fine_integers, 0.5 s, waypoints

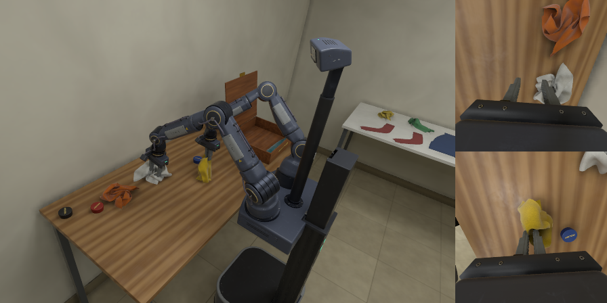R 482 19 138, 0 -1 -100, 100 0 0, 9. L 580 309 152, 17 0 -98, 98 1 17, 44. Base. Camera -261 1013 1006, 44 -71 -55, -80 -59 11
48216,1872,13792,22166,22208,-70,904,58008,30927,15179,21224,21356,1850,4356,0,0,0

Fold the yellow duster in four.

44910,1827,10618,22164,22212,-75,475,57999,30939,15180,21223,21353,1849,4356,5,-22,-1
